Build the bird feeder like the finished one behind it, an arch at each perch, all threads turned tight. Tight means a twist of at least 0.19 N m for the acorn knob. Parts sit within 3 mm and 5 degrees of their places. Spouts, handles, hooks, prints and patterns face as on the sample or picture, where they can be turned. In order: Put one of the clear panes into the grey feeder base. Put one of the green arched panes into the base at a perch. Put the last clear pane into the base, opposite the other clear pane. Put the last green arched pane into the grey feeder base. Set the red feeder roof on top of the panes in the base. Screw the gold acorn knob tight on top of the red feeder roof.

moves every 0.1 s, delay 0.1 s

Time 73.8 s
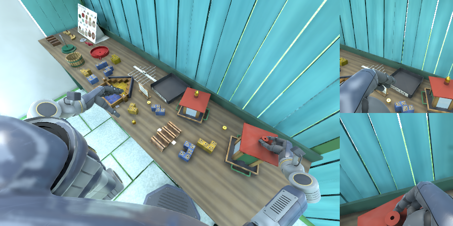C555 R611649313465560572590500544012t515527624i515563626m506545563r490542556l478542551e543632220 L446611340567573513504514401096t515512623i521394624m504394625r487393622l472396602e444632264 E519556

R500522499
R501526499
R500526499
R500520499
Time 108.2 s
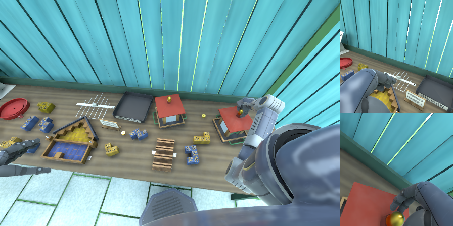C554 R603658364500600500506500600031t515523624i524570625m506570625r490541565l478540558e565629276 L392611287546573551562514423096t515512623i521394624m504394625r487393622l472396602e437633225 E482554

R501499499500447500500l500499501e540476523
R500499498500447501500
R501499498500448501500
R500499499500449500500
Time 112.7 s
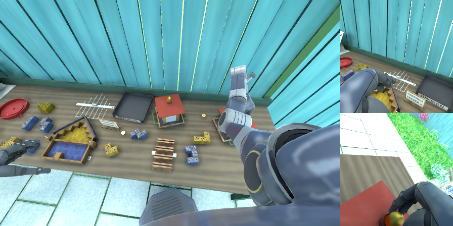C554 R603658363500600500552500415016t514530624i524562625m506561625r490543556l478542551e559607315 L393611287546573551562514423096t515512623i521394624m504394625r487393622l472396602e437633225 E482554

hold
hold
R501498500
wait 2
R501499500501499500500t502507498i500496499m500497499
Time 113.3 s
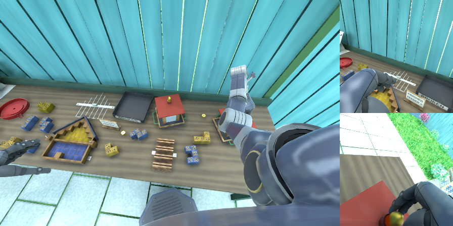C554 R603658364500600500552500415016t514530624i523562625m506561625r490543556l478542551e559607315 L393611287546573551562514423096t515512623i521394624m504394625r487393622l472396602e437633225 E482554

R501499500500493500500t500501500i500499500m500499500
R501499500500475500500t500499500i500501500m500501500
R501500499501457500500t500497500i500503500m500503500
R500500499501449500500t500496500i500504500m500504500
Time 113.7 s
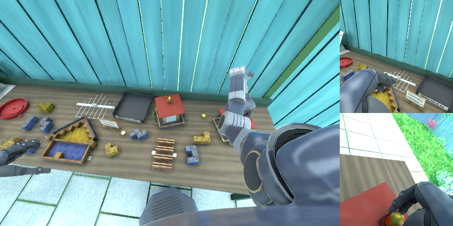C554 R603658364500600500566500425019t514528624i524563626m506562626r490543556l478542551e558611311 L393611287546573551562514423096t515512623i521394624m504394625r487393622l472396602e437633225 E482554

R499499499500447500500t500495500i500506500m500507500r500499502l500499501
R499500498500447500500i500505500r500498504l500498503
R500500498500448500500t501499500r500497505l501498506
R500499499500448499500m501501500r500499506l500499504
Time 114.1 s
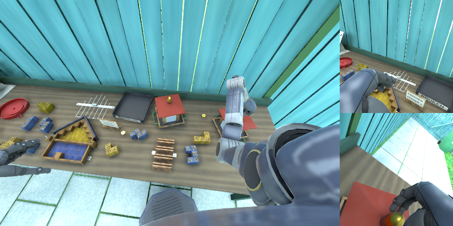C554 R603658364499600500600501495030t514524624i524568625m506569626r490542557l478541552e556626291 L393611287546573551562514423096t515512623i521394624m504394625r487393622l472396602e437633225 E482554

R500499499500448499500l500500502
R500500499500449500500r500501503l500500502
R501500499501450500500r500500502e512502482
R501499499501450500500r500500502e522499487
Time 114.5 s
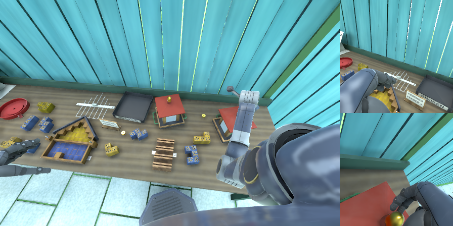C554 R603658364500600499574501567031t515524624i524570626m507570626r490541563l478540557e556631277 L393611287546573551562514423096t515512623i521394624m504394625r487393622l472396602e437633225 E482554

R501500498500450501500l501500501
R501500498500449501500r500500501l501500501
R501500499500448500500
R501500499500447500500r500499501l500499501
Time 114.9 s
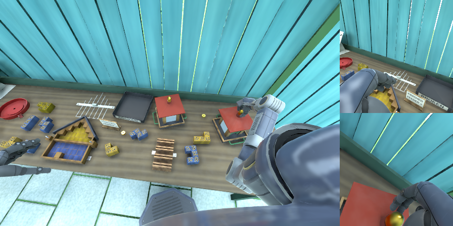C554 R603658364500600500506500600031t515524624i524570626m507570626r490541565l479540558e565629276 L393611287546573551562514423096t515512623i521394624m504394625r487393622l472396602e437633225 E482554

R501499499500447501500
R501499499500447501500
R500499498500447500500
R500499498500449500500
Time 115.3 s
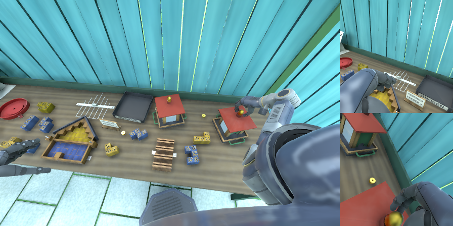C554 R603658364500600500432500573031t515524624i524570626m507570626r490540566l478539559e581619286 L392611287546573551562514423096t515512623i521394624m504394625r487393622l472396602e436633225 E482554

R500498499500451500500
R499498499500465500500
R499498498500486500500
hold
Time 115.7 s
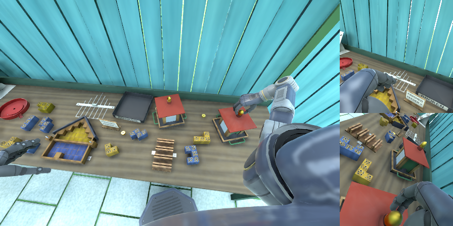C554 R603658364500600500401500514031t515524624i524570626m507570626r490540566l478539559e590602301 L392611287546573551562514423096t515512623i521394624m504394625r487393622l472396602e436633225 E482554

R500499497500500500500
R500500498
hold
Rt500501501i500498500m500497500
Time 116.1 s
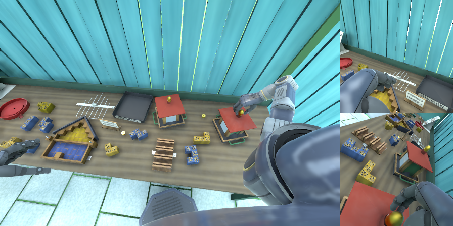C554 R603658364500600500401500511031t515524624i524570626m507570626r490540566l478539559e590602302 L393611287546573551562514423096t515512623i521394624m504394625r487393622l472396602e436633225 E482554

Rt500504501i500494500m500494500
Rt500505500
Rt500507500i500494500m500494500
Rt500506500i500494500m500494500
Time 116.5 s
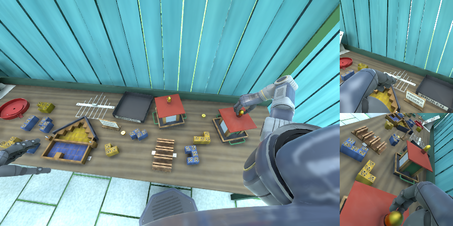C554 R603658364500600500401500512023t515527625i524565626m507565626r490540566l478539559e590602301 L393611287546573551562514423096t515512623i521394624m504394625r487393622l472396602e436633225 E482554

Rt500505500i500499500m500494500
Rt501504499i499497499m500497499
Rt501510497i499495498m499496497r500501498l501501499
Rt501513496i499493498m499495497r500500497l501501497
R500500499500515500500t501511496i499494498
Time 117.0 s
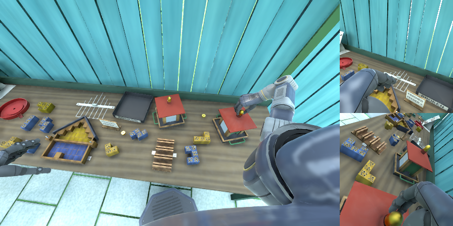C554 R603658364500600500401500512018t515530625i524563626m507562626r490540566l478539559e590602301 L393611287546573551562514423096t515512623i521394624m504394625r487393622l472396602e437633225 E482554

R500499499500536500500r500500497l501500497e492533467
R500499498501548500500t502511497i499493498m500495498r500500497
R499499498501552500500t502512497l500500498
R499499499500553500500t502514496i498492497m500494497r500500497l500500498
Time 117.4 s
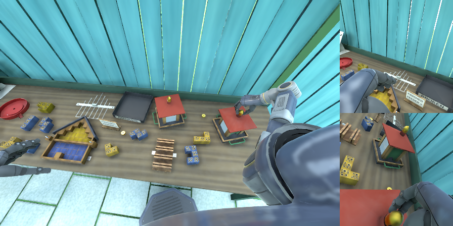C554 R603658364500600500416500554016t514531624i524563625m506561625r490540562l479540556e586613290 L393611287546573551562514423096t515512623i521394624m504394625r487393622l472396602e436633225 E482554

R499499499500553500500i498492498l500500498
R499499499500553500500r500501497l500501498
R499499499500553500500r500501497l500501498
R499499499500552500500
